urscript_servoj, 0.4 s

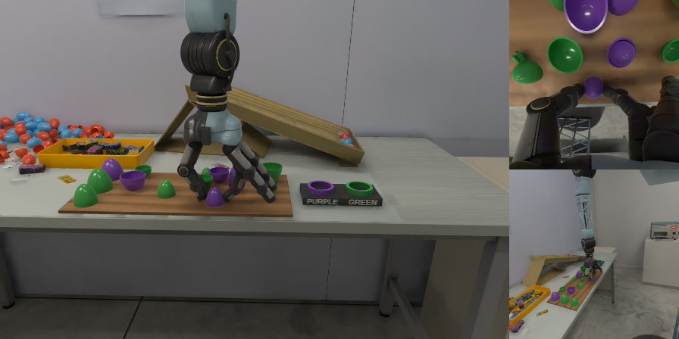R joints 19 88 1 95 12 -4 59, 553 -166 36, 1 0 -100, 0 -100 0, 30, tips 0 -28 176, 30 117 163, 0 25 178, -30 118 163. Torso joints 910. Camera -148 -324 355, 93 10 -35, 11 -99 1
servoj([0.3383, 1.5314, 0.0137, 1.6648, 0.2145, -0.0622, 1.0222])
rq_move(205)
set_thumb([0.000, -0.028, 0.176])
set_index([0.030, 0.117, 0.163])
set_middle([0.000, 0.025, 0.178])
set_ring([-0.030, 0.118, 0.163])
set_torso([0.910])

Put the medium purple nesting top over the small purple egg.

servoj([0.3379, 1.4819, 0.0094, 1.6886, 0.2544, -0.0362, 1.0546])
rq_move(234)
set_thumb([0.000, -0.017, 0.172])
set_index([0.030, 0.106, 0.171])
set_middle([0.000, 0.007, 0.172])
set_ring([-0.030, 0.105, 0.171])
